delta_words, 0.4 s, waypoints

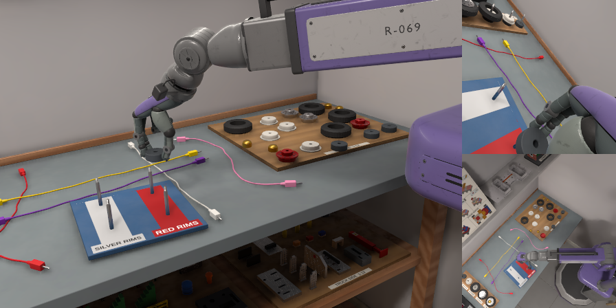R -161 330 852, 0 100 1, -83 0 56, 34, tips 15 21 122, 24 70 123, 7 70 123, -8 30 67, -17 31 60. Base. Camera 447, -1 37 93, 100 3 0

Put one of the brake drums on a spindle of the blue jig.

R left 60 up 6 near 77 tipnear 1 ccw 8 close 15t501507498i499494499m500497499r500500496l501500498
